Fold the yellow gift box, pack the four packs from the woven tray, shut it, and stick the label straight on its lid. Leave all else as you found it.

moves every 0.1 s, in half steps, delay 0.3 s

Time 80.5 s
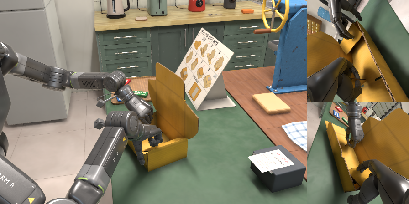C529 R490653443517598502543491590077t515501624i524592625m507594625r490540566l479539559e448623348 L487663494529594519436504577000t515465607i520452608m506454560r490457556l478458551e390627537

hold
Rm499496501
Rm499497501
R506504499
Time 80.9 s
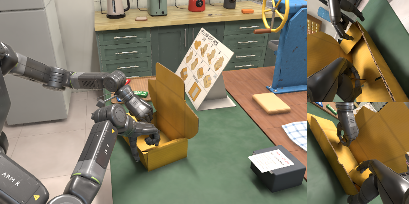C529 R489653446519598496563491577076t515501624i524592625m507591625r490540566l479539559e447628355 L486663494529594519436504577000t515465607i520452608m506454560r490457556l478458551e390627537

R510504501497502502500
R514506503494506506500
R516506504492508507500m498499500
R517508501492508507500m498501500
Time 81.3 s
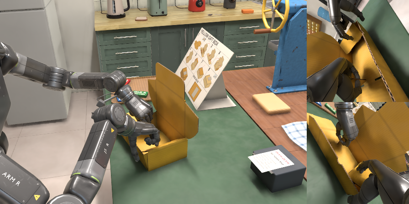C529 R489653446519598496563491577076t515501624i524592625m507591626r490540566l479539559e447628355 L487663494529594519436504577000t515465607i520452608m506454560r490457556l478458551e390627537

R518508503492508507500m498501500
R520510502492508507500m499502501
R517510501m499503501
R515508502496502505500
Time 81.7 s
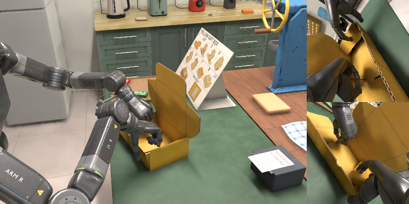C529 R490654447516598492567495574075t515501624i524592625m506589625r490540566l479539559e449627359 L486663494530594519437504577000t515465607i520452608m506454560r490457556l478458551e390627537

R515508502m499505501
R516508504 L498530501
R515506505m500503501
R512506505m500503501
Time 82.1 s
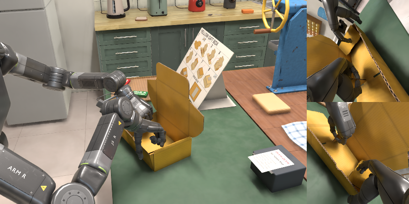C529 R493654448514598489570499572076t515501624i524592625m506590625r490540566l479539559e450626362 L486663493530594519437504577000t514465607i520452608m506454560r490457556l478458551e390627537

R508508502m500503501
R507510500m500503501
hold
R504510500
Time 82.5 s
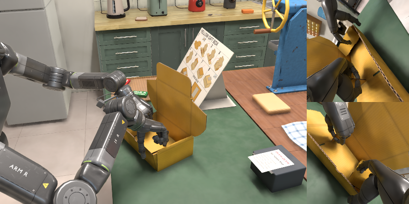C529 R495654449513598488570500572076t515501624i524592625m506592625r490540566l479539559e451626363 L486663493530594519437504577000t515465607i520452608m506454560r490457556l478458551e390627537

hold
hold
hold
Rm499502500
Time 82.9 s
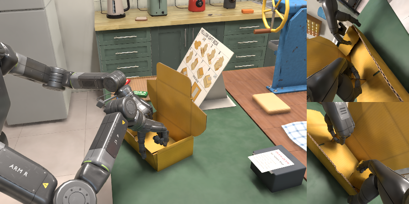C529 R495655449513598488570499572077t515501624i524592625m507592626r490540566l479539559e451626364 L486663493530594519437504577000t514465607i520452608m506454560r490457556l478458551e390627537

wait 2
L500520500
L502512499499500503500
R499508498499504503500 L503502498
R487506498499508503500 L504494500
R477504500498512501500m499499501 L503492501499500498500
R469502502498514501500
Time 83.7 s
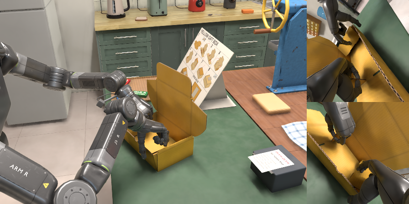C529 R495655449513598488570499572077t515501624i524592625m506594625r490540566l479539559e451626364 L487663493529594519436504577000t515465607i520452608m506454560r490457556l478458551e390627537

R464500503498516501500m500496500
R461498505500518500500 L499498498
R462498506501518502500m500497500
R468500505501516502500m500498500
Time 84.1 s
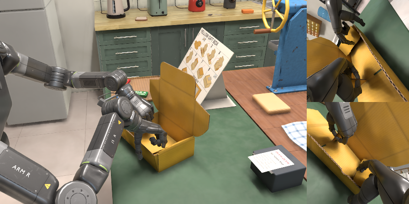C529 R491656449512598487575500566078t515501624i524592625m506595626r490540566l479539559e449628365 L487662493529594519437504577000t515464607i520452608m506454560r490457556l478458551e390627537

R471500506500514500500
R475498505500514500500e499504517
R481498504500510500500m501499500
R486498504498508501500
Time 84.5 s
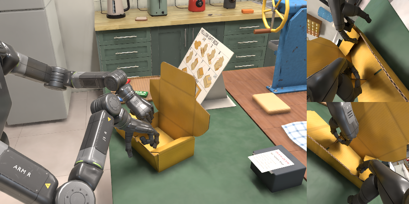C529 R484656451509599486583500556077t515501624i524592625m506592626r490540566l479539559e447631369 L487662493529594519437504577000t515464607i520452608m506454561r490457556l478458551e390627537

hold
R496498500m500501500
hold
hold
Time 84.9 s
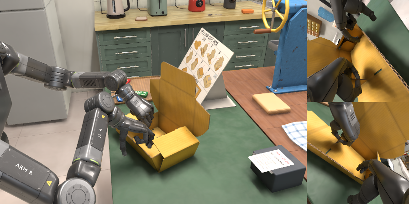C529 R480656452508598485587500549076t515501624i524592625m507591625r490540566l479539559e447632372 L487662493529594519436504577000t515464607i520452608m506454561r490457556l478458551e390627537

hold
hold
R498498497
R495498496
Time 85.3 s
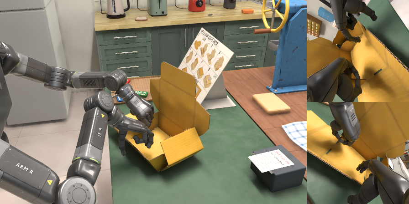C529 R479656452508598484588501548076t515501624i524592625m507592625r490540566l479539559e447632372 L487662493529594519436504577000t515464607i520452608m506454561r490457556l478458551e390627537

hold
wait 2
R504474500504484502500
R509450504506468506500
R517444506506462506500
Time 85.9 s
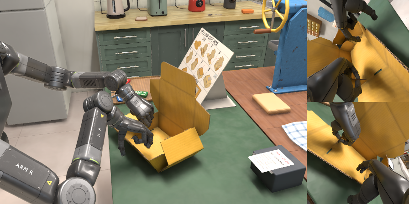C529 R479656452508598484588501548076t515501624i524592625m507592625r490540566l479539559e446632372 L487662493529594519436504577000t515464607i520452608m506454561r490457556l478458551e390627537

R522456510507464508500
R535472516507464508500
R544488523509462507500
R550496526509462507500
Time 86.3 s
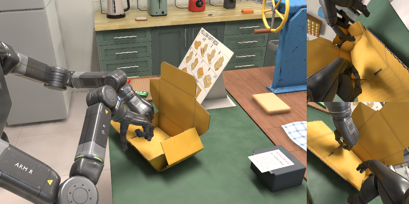C529 R481649453507599488577502563076t515501624i524592625m507592625r490540566l479539559e450628369 L487662493529594519436504577000t515465607i520452608m506454561r490457556l478458551e390627537

R552500525507462508500
R550502526509464507500
R547508524508466505500
R535526516505474504500
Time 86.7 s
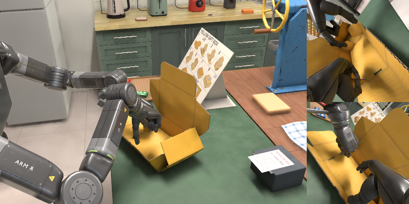C529 R490645458504600495557502582076t515501624i524592625m507592625r490540566l479539559e454623369 L487662493529594519436504577000t515464607i520452608m506454561r490457556l478458551e390627537

R520544509503486501500
R507564503
R502572499502498499500
R498564497
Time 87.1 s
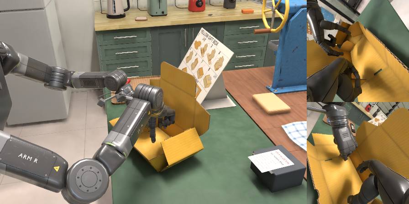C529 R500648463500600500536500593076t515501624i524592625m507592625r490540566l479539559e456619374 L487662493529594519436504577000t515465607i520452608m506454561r490457556l478458551e390627537

R498552497500500500500
R499538498
R497528499
R492516498500504500500
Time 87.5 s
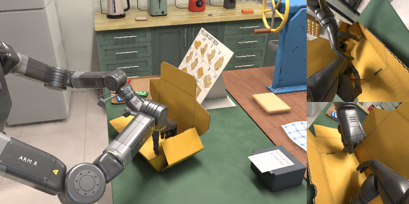C529 R501662464500600501533499594076t515501624i524592625m507592625r490540566l479539559e453624375 L487662493529594519436504577000t515464607i520452608m506454561r490457556l478458551e390627537

R485514495498508501500
R478516494498514501500t502501500m500502500
R469516495498518501500t503501501m500502501
R465514495499520503500t505501501
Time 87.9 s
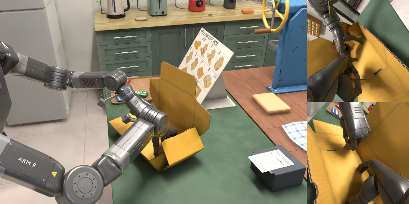C529 R501667464501600501534499594076t514500624i524592625m506591625r490540566l479539559e452626376 L487662493529594519436504577000t515464607i520452608m506454561r490457556l478458551e390627537

R464514498499522503500
R465516500499522503500t506500501
R467516499499520503500t507500501e484518493
R471516498499516503500
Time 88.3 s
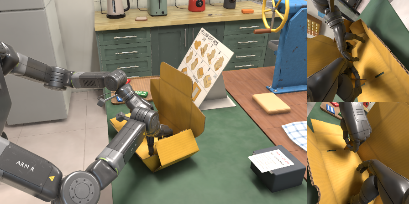C529 R497667464501600501545499590076t511502624i524592625m506592625r490540566l479539559e450629374 L487662493529594519436504577000t515465607i520452608m506454561r490457556l478458551e390627537

R477516500498514501500t506501500
R483516499t504499500
R489516497501504502500t502504500i500497500m500497500r500500499l500500499
Rt501510501i500495501m501494500r500500497l500500497
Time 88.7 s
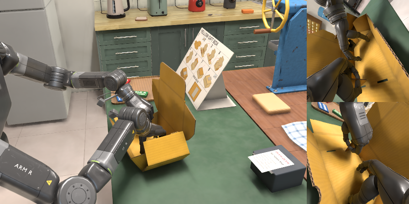C529 R491666464501600501556499583076t514501625i524592625m506593625r490540566l479539559e447631373 L487662493529594519436504577000t515465607i520452608m506454561r490457556l478458551e390627537

Rt502509501m501495500l501500497
Rt502506500i500499500m500497500r500500497 L499502498
Rt502504500i500501500m500499500r500500497l500500498 L496504498503500493500
Rt502502500m500501500r500501498l500501498 L493508497506500490500
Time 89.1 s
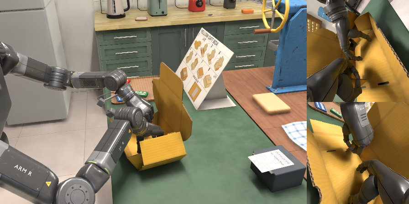C529 R490667465501600501559499581074t513501624i524590625m506592625r490540565l479539558e446632373 L487662493529594519436504577000t515465607i520452608m506454561r490457556l478458551e390627537

Ri500502500l500501499 L495512496504500491500
R497508495500502500500r500501500l500500501 L498514497
R499470494502508492500r500500501 L499518498
R500424493509516483500t503501501r500500502l500500502 L497526499
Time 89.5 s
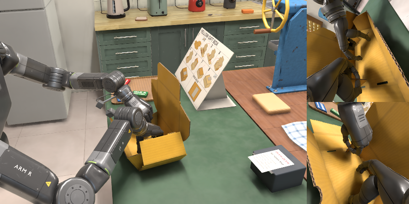C529 R489667465501600501559499581073t513502624i523589626m506590625r490540561l479540555e446633373 L487663493533592521436505577000t515465607i520452608m506454561r490457556l478458551e389628537

R503390493512520477500t501498500i500502500m500501500l500500502 L498532501
R504390491510518478500r500500502 L497538502
R506414490508514482500i500501500r500500502l500500502 L497538502
R505460492504508491500r500500502
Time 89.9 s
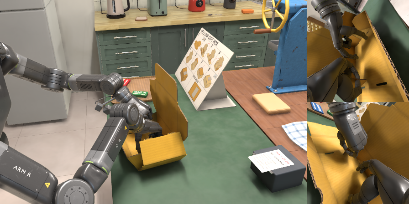C529 R489659464507600503564493577072t515504625i524591626m506591625r490540562l478540556e446632372 L487663493536591521437507577000t515465607i520451608m506454560r490457556l478458551e387629537

R505504501500500500500r500500502 L505502501500500500500
hold
R502506503499498503500l501499501
hold
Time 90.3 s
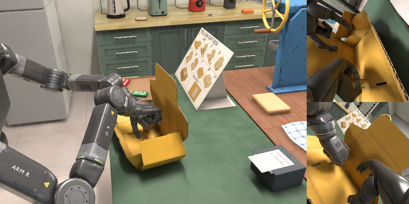C529 R490642462520598508569480569076t515501624i524592626m506592625r490541565l478540559e448631371 L487663493536591522436507577000t515465607i520451608m506454560r490457556l478458551e388629536

hold
hold
R499466487503508493500 L492522498499500503500
R502438471507514484500 L488538500499500505500
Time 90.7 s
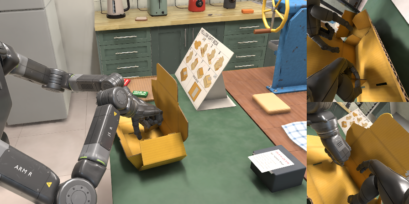C529 R491644463518598507569482570076t515502624i524592626m506592625r490540566l479539560e448631371 L488663493536591522437507577000t515465607i520452608m506454561r490457556l478458551e388629536

R501432446508518479500 L487542501
R501450423508518479500
R503472407511518479500
R503490398510520478500
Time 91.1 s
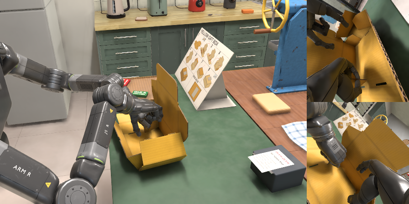C529 R491637460524597509571476566076t515502624i524592626m506592625r490540566l479539560e448630370 L488663493537590521437508577000t514465607i520452608m506454560r490457556l478458551e387629536

R499512396510520478500
R496532403510520478500e433518398
R492548423508522482500e428522422
R485558448505524485500
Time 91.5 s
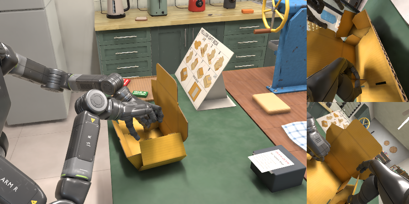C529 R491630442541591511574460554076t515502624i524592626m506592625r490540566l479539560e442633354 L488663493537591522437507577000t514465607i520452607m506454560r490457556l478458551e388629537

R480560475505524488500
R477558497502524492500
R476540521501522497500
R474520539498516501500
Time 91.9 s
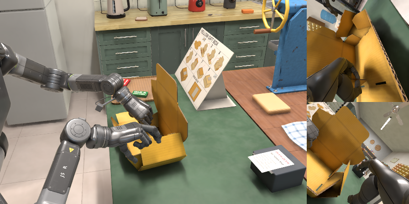C529 R489638425555583509575446539076t515502624i524592626m506592625r490540566l479539560e427638338 L487663493536591522436507577000t514465607i520452607m506454560r490457556l478458551e387629537

R475508548498510501500
R479502550499508498500e497520562
R482500552501506497500e500516558
R487500552
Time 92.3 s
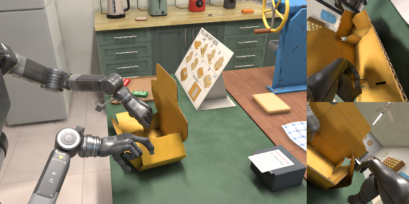C529 R483647427558581502578443526076t515502624i524592626m506592625r490540566l479539560e418647347 L487663493536591522437507577000t514465607i520452607m506454560r490457556l478458551e388629537

R505502539
R526500524500500500500
R534500515
R531500514
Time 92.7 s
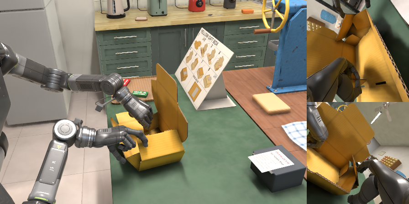C529 R478647438560580499578442523076t515501624i523593626m506592625r490540566l479539560e418651359 L487663493536591522437507577000t514465607i520452607m506454560r490457556l478458551e388629537

R528502511500498500500
R527500510500496500500t501502500i501500499
R517502506
hold
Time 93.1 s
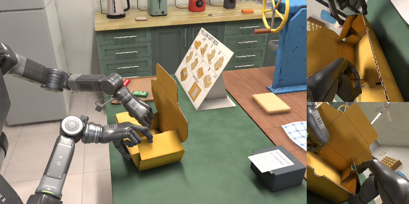C529 R483647442560580499578442523077t514500624i523592626m506592625r490540566l479539560e420650364 L487663493536591522437507577000t514465607i520452607m506454560r490457556l478458551e388629537

R504502500500498500500
Rt502502501
Ri500500501
R507502503501498502500t501503501
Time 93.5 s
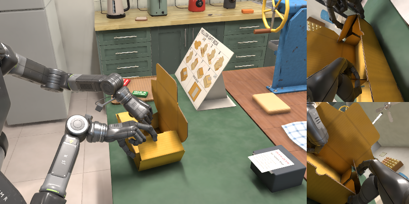C529 R486647443560580500578442524077t514500624i524592625m506592625r490540566l479539560e422650364 L487663493536591522437507577000t514465607i520452607m506454560r490457556l478458551e388629537

R511506510500488504500
R514510515498476508500e526482473
R513510513495468512500
R507506512492464514500
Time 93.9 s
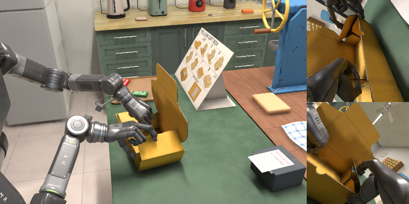C529 R486647443559580501578442525077t515501625i524593625m506592625r490540566l479539560e422649363 L487663493537591522437507577000t514465607i520452607m506454560r490457556l478458551e388629537

R505506513490464518500t502503500
R505508516486468520500i500499500
R506512515484474524500
R506514515482480525500
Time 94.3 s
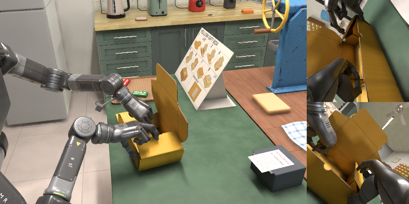C529 R487648446552585510575449543077t515501625i524593626m506592625r490540566l479539560e428645357 L487663493536591522437507577000t514465607i520452607m506454560r490457556l478458551e388629537

R509516511480490526500
R511518510476498526500t502505501
R511518507476504526500m500500501
R511528503477510528500t500505501i500501500e528480544
